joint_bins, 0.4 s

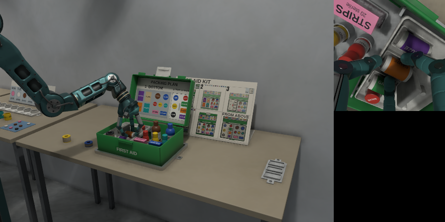R joints -40 22 84 -37 -84 -116, 481 251 889, 7 4 -100, -90 44 -4, 37, tips 0 -22 153, 25 15 153, -25 14 153. Torso joints 745. Base. Camera 680 -907 1391, -3 94 -33, 100 3 -3

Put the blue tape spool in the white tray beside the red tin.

125 129 158 129 103 111 73 128 124 128 130 130 127 125 130 128 128 128 128 128
